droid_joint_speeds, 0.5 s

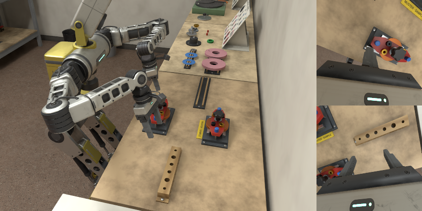R joints 109 71 -97 124 -96 87 64, 415 -292 953, 33 -6 -94, -19 -98 0, 80. L joints 98 27 -89 125 -98 93 109, 361 56 921, 28 2 -96, 20 -98 4, 0. Torso joints 327. Base. Camera 581 -1147 1639, -15 82 -56, 98 18 1

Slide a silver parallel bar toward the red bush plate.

[0.00, 0.00, 0.00, 0.00, 0.00, 0.00, 0.00, 0.27, -0.24, 0.19, -0.29, 0.24, -0.55, -0.21, -0.37, 1.00, 0.000, 0.000, 0.000, 0.000]
